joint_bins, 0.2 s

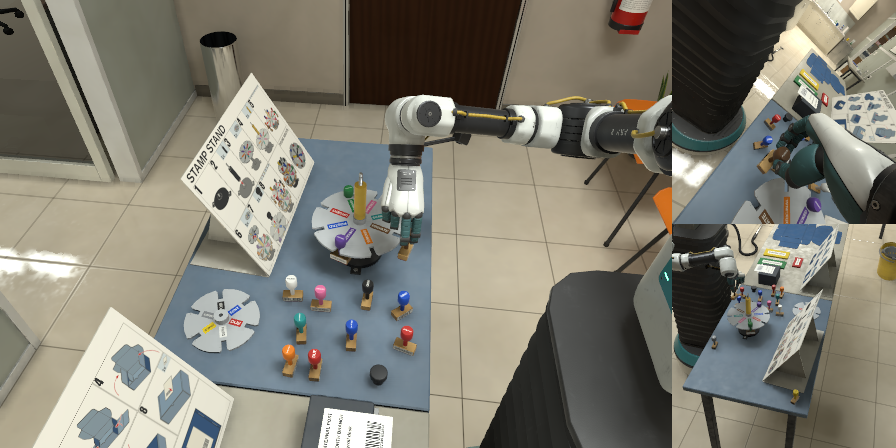R joints 2 56 110 94 -92 -72, 339 -342 173, 0 0 -100, -6 100 0, 15, tips 16 34 123, 23 64 125, 5 64 124, -10 43 56, -22 42 51. Torso joints 445. Base. Camera 371 357 888, 11 -70 -71, -99 -14 -1

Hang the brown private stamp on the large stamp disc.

113 139 115 134 148 114 1 128 128 128 128 128 128 128 128 128 128 128 128 128 128 128 128 128 128 128
